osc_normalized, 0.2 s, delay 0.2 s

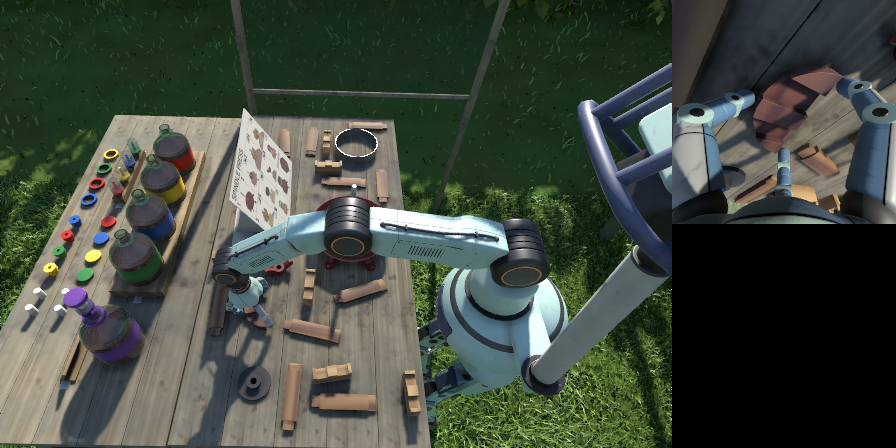R 611 -42 23, -14 -3 -99, -97 -21 14, 108, tips 0 -45 146, 61 35 147, -61 35 147. Base. Camera 394 514 1165, -1 -61 -79, -100 -1 3

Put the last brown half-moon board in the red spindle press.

[0.000, 0.000, 0.000, 0.000, 0.000, 0.000, -0.23, 0.000, 0.056, -0.010, 0.000, 0.000, 0.000, -0.008, 0.004, -0.003, 0.000, 0.000, 0.000]
